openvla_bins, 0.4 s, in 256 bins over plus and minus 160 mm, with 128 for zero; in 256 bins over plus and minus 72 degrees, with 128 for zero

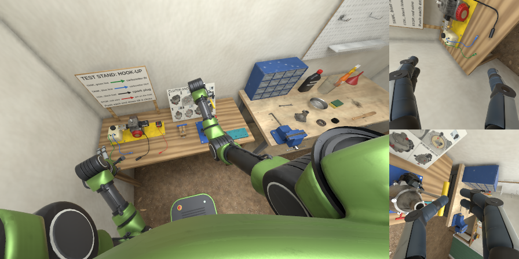R 107 -210 896, 58 -17 80, 42 -77 -47, 22, tips 0 -20 145, 12 19 147, -12 19 147. L -458 163 705, -46 -17 87, 39 84 38, 126, tips 0 75 145, 12 -74 147, -12 -74 147. Base. Head -12 58. Camera 1833, 0 -53 -85

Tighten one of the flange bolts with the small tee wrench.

136 137 122 128 84 57 43 128 128 128 128 128 128 128 128 128 128 128 128 128 128 128 255 128 128 128 128 128 128 128 128 128 128 128 128 128 128
